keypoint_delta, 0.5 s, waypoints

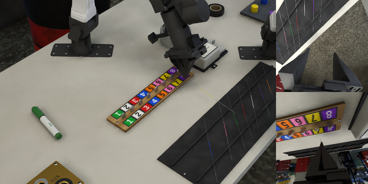R 111 769 917, 36 87 -33, 67 0 75, 0. L 373 710 734, -1 100 6, 100 2 -9, 75. Camera 818, -2 67 74, 100 2 0

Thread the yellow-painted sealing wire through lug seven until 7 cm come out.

R502499500
